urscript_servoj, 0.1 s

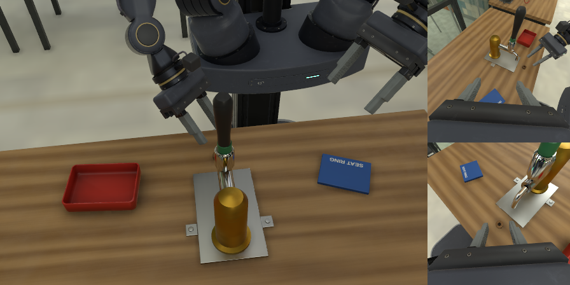R joints 35 12 9 130 45 25 64, 392 -244 72, 44 45 -78, 72 -70 0, 45. L joints -22 24 -6 99 30 41 104, 493 -8 220, 23 -66 -72, -94 -34 0, 79. Torso joints 456. Camera 973 -305 658, -68 8 -73, 16 99 -4
servoj([0.6140, 0.2051, 0.1561, 2.2678, 0.7804, 0.4414, 1.1173]) # right
rq_move(150) # right
servoj([-0.3842, 0.4104, -0.1057, 1.7319, 0.5266, 0.7145, 1.8112]) # left
rq_move(71) # left
set_torso([0.456])

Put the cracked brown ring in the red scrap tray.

servoj([0.6973, 0.2464, 0.2151, 2.2766, 0.8818, 0.4205, 0.9879]) # right
